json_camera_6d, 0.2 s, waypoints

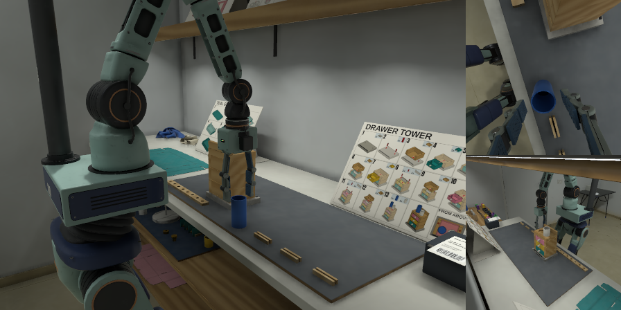R 16 103 1046, 2 97 24, 83 -15 53, 64. Base. Camera 466, -1 -97 -24
{"arm": {"position": [0.016, 0.103, 1.046], "rotation": [-0.552, -0.190, 0.812, 0.833, -0.148, 0.533], "gripper": 0.064}, "base": [0.000, 0.000, 0.000]}

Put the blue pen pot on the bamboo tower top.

{"arm": {"position": [0.016, 0.132, 1.053], "rotation": [-0.554, -0.193, 0.810, 0.832, -0.151, 0.534], "gripper": 0.064}, "base": [0.000, 0.000, 0.000]}
